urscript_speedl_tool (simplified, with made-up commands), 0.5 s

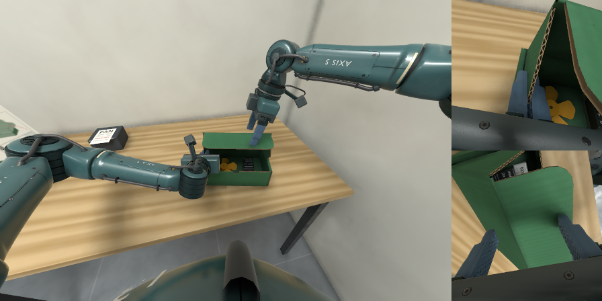R 82 261 393, -23 97 0, -2 0 -100, 78. L -74 362 414, 1 38 93, 100 -1 -1, 2. Base. Head 4 40. Camera 473, 0 64 76, 100 0 0

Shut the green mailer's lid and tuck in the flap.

right: speedl(in_tool([0.001, 0.001, 0.010, -0.01, 0.00, 0.00]), a=5)
right: rq_move(1)
left: speedl(in_tool([0.000, 0.000, 0.000, 0.00, 0.00, 0.00]), a=5)
left: rq_move(255)
set_base([0.000, 0.000, 0.000])
set_head([0.00, 0.00])
